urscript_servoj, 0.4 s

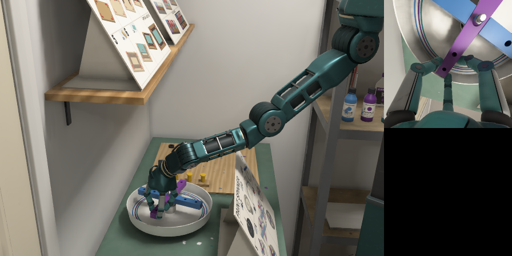R joints -54 44 32 -43 -42 -119, 478 443 97, 15 4 -99, -94 -29 -15, 36, tips 0 -21 157, 25 14 153, -25 14 153. Torso joints 839. Base. Camera -344 1258 869, 59 -71 -39, -76 -65 1
servoj([-0.9475, 0.7707, 0.5546, -0.7470, -0.7390, -2.0819])
rq_move(193)
set_thumb([0.000, -0.021, 0.157])
set_index([0.025, 0.014, 0.153])
set_middle([-0.025, 0.014, 0.153])
set_torso([0.839])
set_base([0.000, 0.000, 0.0000])

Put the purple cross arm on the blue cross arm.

servoj([-0.9478, 0.7717, 0.5531, -0.7485, -0.7410, -2.0817])
rq_move(181)
set_thumb([0.000, -0.025, 0.156])
set_index([0.029, 0.016, 0.152])
set_middle([-0.029, 0.017, 0.153])
